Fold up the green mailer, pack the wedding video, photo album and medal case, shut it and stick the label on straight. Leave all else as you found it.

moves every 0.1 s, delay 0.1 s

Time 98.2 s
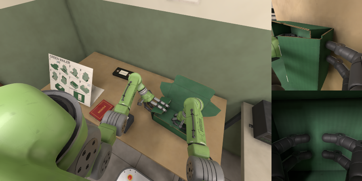C550 R576696335500600500420500559019t518482629i518517629m482517629r482483629e559627260 L534678354555573459441568544111t518524642i518397629m482397629r482528647e476626306

L501499499t500500503i500514510r500501500
Lt500487503i500518509m500517510r500499500
Lt500483500i500517508m500517509r500488499
Lt500480497m500515507r500485497
Lt500476492i500511504m500511505
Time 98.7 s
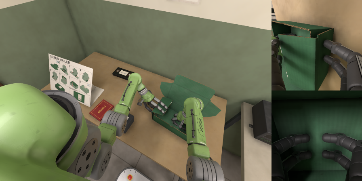C550 R576696335500600500420500559020t518481629i518517629m482517629r482483629e559627260 L534678354555573459441568544078t518518647i518423646m482420644r482521647e476626306

Lt500476488i500509502m500508502
Lt500476486i500508502m500506502
Lt500479486i500506501m500505501
Lt500487493i500506500m500505500
Lt500501504i500506500m500504500
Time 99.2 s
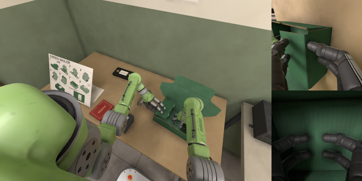C550 R576696335501600500420500559021t518480629i518517629m482517629r482482629e559627260 L534678354555573459441568544035t518487634i518436650m482433650r482510644e477626306

Lt500518513i500506500m500505500
Lt500528514i500506499m500506500
Lt500524512i500506499m500506500
L502504498500500502500t499525512i500506500m500506500
L502507498501500503500t498526511i500506499m500506499
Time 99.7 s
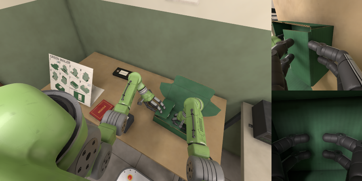C550 R576696336501600500420500559022t518480629i518518629m482518629r482481629e559627261 L534676355555573459442569544028t519491638i518447649m482443650r482510644e477625307

L502507498502500503500t498526511i500506499m500506499
L502508498502500503500t497527512i500505499m500506500
L502508498502500503500t498528512i500505498m500506499
L501508498503499504500i500505499m500506499
L501509498503499504500t498530513
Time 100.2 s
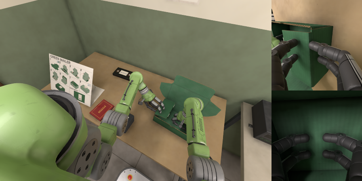C550 R577696336501600500420500559022t518480629i518518629m482518629r482481630e559627261 L535676355552576461440565546021t518493637i518455648m482452649r482510644e478625307

L501509499503500504500m500505498
L501510498503500505500t499531513
L502510498504500505500t499531514i500503499
L501511498504499505500t500531514i500501500
L501512498504499506500i500502499
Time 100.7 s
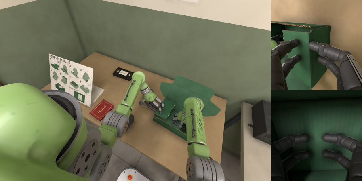C550 R577696336501600501420500559022t518481629i518518629m482518630r482481630e559627261 L535676355547581465435559549018t518493636i518459647m482458647r482510644e479625306

L501513498505500507500t500531514
L502514498506500508500t500531514
L501516498506500509500t500531514
L501518497505500509500t499530515i500500501
L501521497505499508500t498530515m500501501
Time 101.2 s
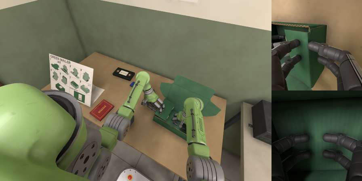C550 R577696336501600501420500559022t518481629i518518629m482519630r482481630e559627262 L535677355538588472430547554016t519491633i518459646m482459646r482510644e480626303

L501523497505499508500t498529516
L502524497505499508500
Rt500499501 L502526497505500508500
L503527497506500508500
L503528496505499508500
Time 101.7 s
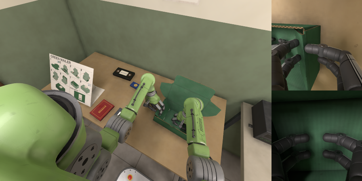C550 R577696336501600501420500559022t518480630i518519630m482519630r482481630e560627262 L535680356527594480425534557013t518487623i518458647m482458647r482510644e483627302

L503530496504498506500
L503533496503498505500
L503521499t501495500m500501499
Lt501482494i500506499m500504498
Lt501486495i500508499m500506498
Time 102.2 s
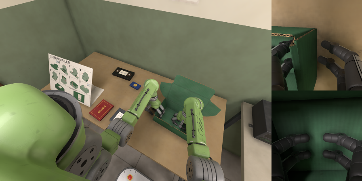C550 R576696335500600500420500559022t518481629i518519629m482519629r482481629e558627260 L534689354520597484423526558040t517512646i518456647m482457647r482510644e482630298

Lt500497500i500510498m500508498
Lt501497500i500512498m500509499
Lt501496500i500513499m500510500
Lt501498500i500507500m500506501
Lt500499499i500511501m500510502
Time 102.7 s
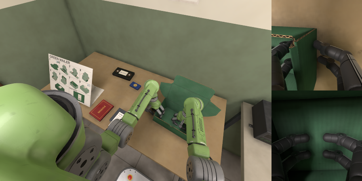C550 R576696335500600500420500559022t518481629i518519629m482519629r482481629e558627260 L534689354520597486422524558024t519500643i518459646m482459646r482510644e482630297

Li500513500m500514499
Lt499500499i500516498m500516498
hold
hold
Lt500498500
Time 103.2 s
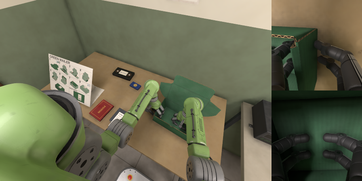C550 R576696336500600501420500559022t518481629i518519629m482519630r482481629e558627260 L535689354520597486422525558022t518501643i518463647m482464647r482510644e482630297

Lt501496500
hold
hold
hold
Lt500500499i500506499m500505499r500498501
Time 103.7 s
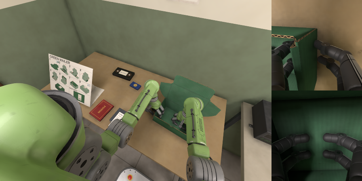C550 R576696335500600500420500559022t518481629i518519629m482519630r482481629e558627260 L534689354520597486422524558021t519501644i518463647m482464647r482510644e482630297

Lt500497497i500510501m500510501r500489497
Lt500496496
Lt500495496
Lt499494497r500495497
Li500510499r500493495
Lt499495500i500510500m500509500r500492494
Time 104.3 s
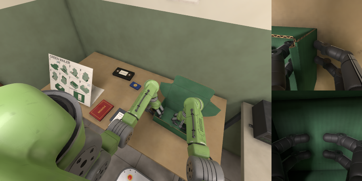C550 R576696335500600500420500559022t518481629i518519629m482519630r482481629e558627260 L534689354520597486422525558019t518500642i518465648m482466649r482502642e482630297

Lt500496501m500510500r500491494
hold
hold
hold
R499498497t500504499i500491498m500491498r500509498
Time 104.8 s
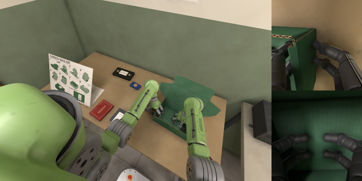C550 R576696335500600500420500559022t518481629i518519629m482519630r482481629e559627260 L534689354520597486422525558017t518499644i518466650m482466650r482498639e482630297

R499490497t500511496i500482492m500481492r500519492
R499478499t500517491i500474484m500474484r500526484
R498470501500499500500t500516491i500478485m500477485r500522485 L499501499
R496467505501499501500t500495505i500506508m500503506r500497506
R492468509501499502500t500498506i500502508m500500506r500500506
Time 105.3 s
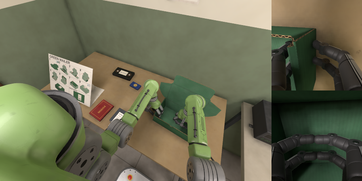C550 R575688335500600500419500559000t518491625i518504623m482507625r482493625e558625259 L534689354520597485422525558016t518498644i518466650m482467650r482498639e482630297

R487471516502499502500t500500505i500501506m500500505r500500505
R482473523504500503500t500505501i500498502m500497501r500503501
R482477524504500503500t500506500i500498500
R489488513t500503498i500495497m500494497r500506497
Rt500506496i500490494m500490494r500510494
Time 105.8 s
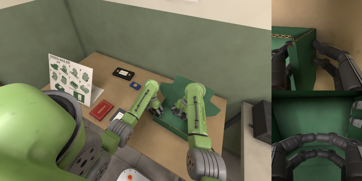C550 R568673345496600506419494558000t518492631i518505631m482507632r482493631e557618266 L534689354520597485422525558016t518498644i518466650m482467650r482498639e482630297

Rt500502498i500495497m500495497r500505497
R500499499r500504498 L500499499500500500500
Rt500501499i500497499m500496498
Rr500503498 Lr500501501
Rm500496498 Lr500502503
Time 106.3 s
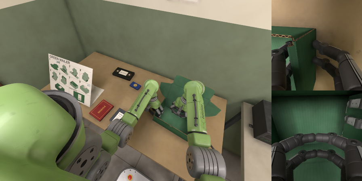C550 R567672346496600506419493558000t518492631i518504631m482506631r482494631e557617266 L534689354520597485422525558016t518498644i518466650m482467650r482498639e482630297

Ri500497498m500497498 Li500510500m500510500r500503504
R499499500
R495493506501500501500 L500501499t500496498r500500501
R489487513503500502500i500498498r500503498 L499502499r500497497
R483487519504500503500 Lm500508500r500496496
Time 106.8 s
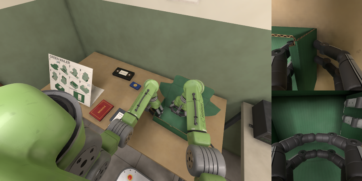C550 R566670348495600507419492558000t518492631i518504631m482506631r482494631e557616267 L534689354520597485422525558015t518500644i518468651m482469651r482502643e482630297

R480491520504500504500t500501499
R480495520504500504500m500497498 L499502499501500501500
R479500519504499504500t500501499
R479502518504499504500
R479503518504500504500m500498498r500502498
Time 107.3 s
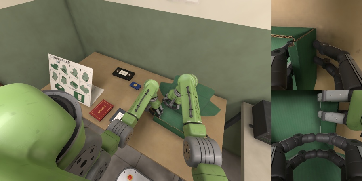C550 R555668359488598514419482556000t518492630i518505630m482506631r482494631e555612274 L534689354520597486423524558015t518499644i518468651m482469651r482500641e482630297

R479504518504500504500
R480503517504500503500
R482503515503500503500
R485503512503500503500
R492506506
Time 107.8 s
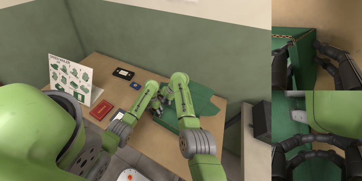C550 R544670369482596519421474555000t518492630i518505630m482506630r482493630e552610279 L534689354520597486423524558015t518499644i518468651m482469651r482500641e482630296

R498510501
R500510499
R501509499
R501507499
R501508498t500507496i500488492m500488492r500511492
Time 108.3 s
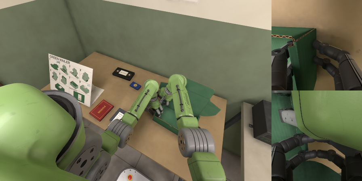C550 R543674371481596520421473555000t518493629i518505630m482506630r482493630e551610281 L534689354520597486422524558014t518499644i518468651m482470651r482500641e482630297

R501508498t500512491i500480483m500480483r500520483
Rt500515489i500475479m500475478r500525479
R500507498t500515490m500476480
Ri500475481r500525481
Rt500515490m500475480 Li500505498m500502498r500499500
Li500516496m500516496
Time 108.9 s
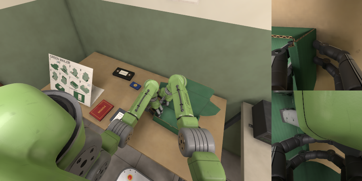C550 R543675371481596520421473555000t519494627i518504628m482505629r482495628e551610281 L534689354520597486422524558013t518499644i518469651m482470651r482500640e482630297

Lr500497500
Rt500516490m500474480 Li500515497r500496499
Ri500474480r500526480 Lt500495498i500512498m500512498r500496498
Lm500511498r500495497
Rm500474479
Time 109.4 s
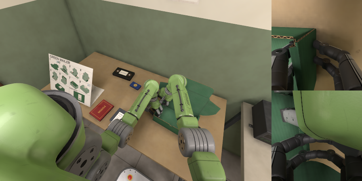C550 R543674371481596520421473555000t519495628i518504629m482505630r482495629e551610281 L534689354519597486422524558009t518499644i518474650m482475650r482500641e482630297

hold
hold
hold
Li500514498m500515497r500499500
Li500515497m500516496r500499499
hold
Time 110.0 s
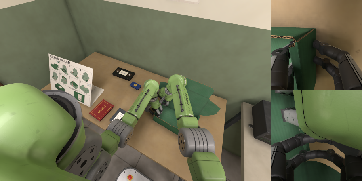C550 R543674371481596520421473555000t519495628i518504629m482505630r482495629e551610281 L534689354519597486422524558008t518499644i518475650m482476650r482500641e482630297

Li500512497r500497498
Lt500494497m500513496r500496497
Lr500495497
Lr500494496
hold
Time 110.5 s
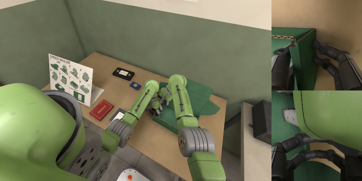C550 R543675371481596520421473555000t519495628i518504629m482505630r482495629e551610281 L534689354519597486422524558006t518499644i518477650m482478650r482500640e482630297

hold
hold
Li500516496m500516495r500499501
Li500516495
Lr500498501
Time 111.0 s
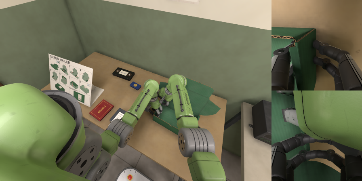C550 R543675371481596520421473555000t519495628i518504629m482505630r482495629e551610281 L534689354519597486422524558005t518499644i518477650m482479650r482500640e482630297

Lr500496500
Li500514496r500495499
Lr500494498
Lr500494496
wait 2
R500510498
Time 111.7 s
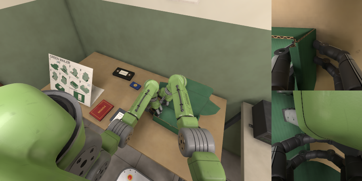C550 R543675371481596520421473555000t519495628i518504629m482505630r482495629e551610281 L534689354519597486422524558004t518499644i518478650m482479650r482500641e482630297

R501514497
R501518497
R502521496
R502525496
R502528496
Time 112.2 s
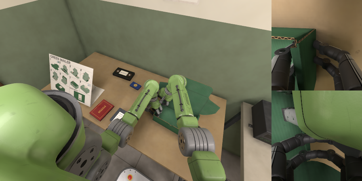C550 R543675372481596521421473555000t519495628i518505629m482505630r482495629e552610283 L534689355519597486422524558003t518499644i518479650m482480650r482500641e483630298

R502528496
hold
hold
hold
hold
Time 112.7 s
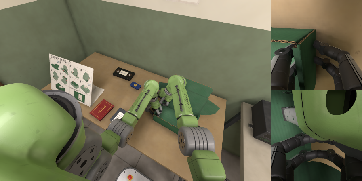C550 R544676372482596521421473555000t519495628i518505629m482505630r482496629e552610283 L534690355519597486422523558004t517499644i518479650m482480650r482500641e483630299

Lt500513500i500488500m500488500r500512504
Lt500509498
Lt500510497i500488500m500488500r500513504
Lt500515502i500491499m500490499r500512503
Lt501514504i500494498m500493498r500512502
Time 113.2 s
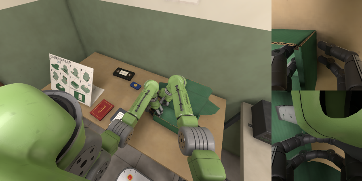C550 R544676373482596521421473555000t519495628i518505629m482505630r482495629e552610284 L534689355519597486422524558026t517510642i518468650m482469650r482512645e483631299

Lt501510504i500497498m500496498r500511501
Lt501505501i500499498
Lt500502501m500500499
Lm500500499r500501500
Lt500501500
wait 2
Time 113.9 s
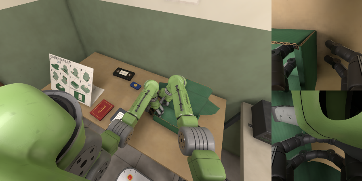C550 R544676372482596521421473555000t519495628i518505629m482505630r482495629e552610284 L534689355519597486422524558044t518524646i518464647m482464647r482525647e483631299

hold
hold
L502503504
L502504505
L502504505
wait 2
